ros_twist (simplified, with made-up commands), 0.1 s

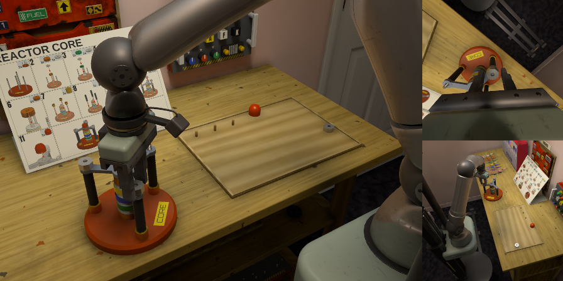R 307 425 1012, 0 0 -100, -68 73 0, 37. Base. Camera -211 582 1479, 70 -42 -58, -51 -86 1

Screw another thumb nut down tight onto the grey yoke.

twist: {linear: {x: 0.000, y: 0.000, z: 0.000}, angular: {x: 0.00, y: 0.00, z: -1.10}}
gripper: {position: 0.001}
cmd_vel: {linear: {x: 0.000, y: 0.000}, angular: {z: 0.00}}
